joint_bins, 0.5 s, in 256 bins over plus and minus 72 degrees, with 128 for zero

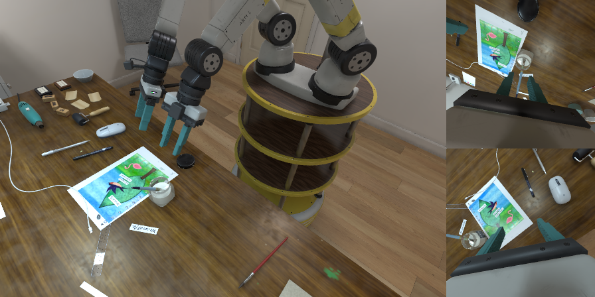R joints 33 40 32 107 -75 28 -103, 686 -264 886, 42 -7 -91, -41 -90 -12, 84. L joints -36 44 -24 94 7 22 26, 728 -42 938, 44 -6 -89, -18 97 -15, 36. Camera 1031 413 1448, -55 -47 -69, -68 73 5

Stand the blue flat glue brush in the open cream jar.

128 128 128 128 128 128 128 194 131 123 132 133 129 129 124 84
